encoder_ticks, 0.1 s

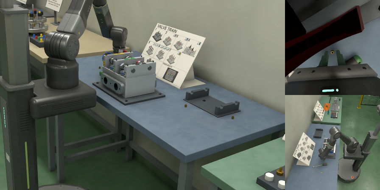R joints -31 50 98 0 33 143, 478 176 25, 0 0 -100, -93 38 0, 26. Torso joints 545. Base. Camera -646 -1530 695, 57 74 -36, 81 -59 5
1695,2617,3158,2050,2418,3676,26,545,0,0,2048

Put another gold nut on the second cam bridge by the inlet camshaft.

1693,2631,3162,2044,2396,3686,7,545,0,0,2048
